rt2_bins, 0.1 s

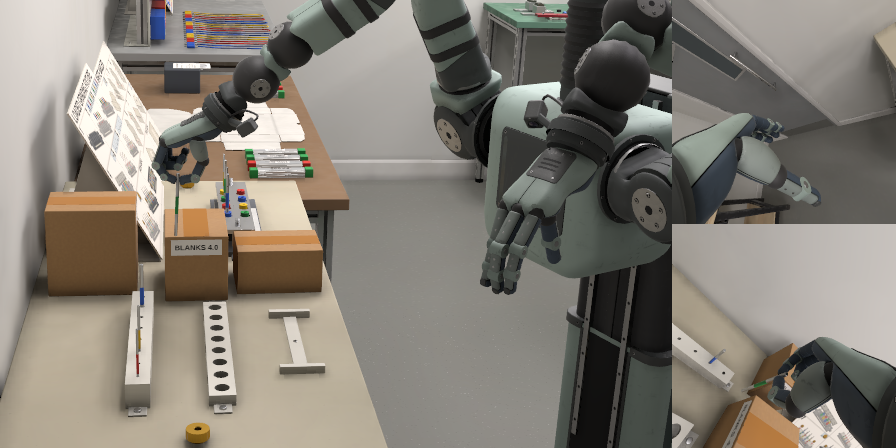R 517 -357 207, 11 -6 -99, 87 -48 13, 0, tips 15 30 90, 16 44 92, 5 36 59, -8 34 52. L 470 382 330, 0 0 -100, -97 -23 1, 81, tips 13 10 103, 18 -89 104, 3 -89 105, -11 -90 102. Base. Camera 1155 1148 718, -49 -80 -33, -86 51 4

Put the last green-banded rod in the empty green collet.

0 117 116 132 128 127 119 255 128 128 128 128 128 128 128 128 128 128 128 128 128 128 128 128 128 128 0 128 128 128 128 128 128 128 128 128 128 128 128 128 128 128
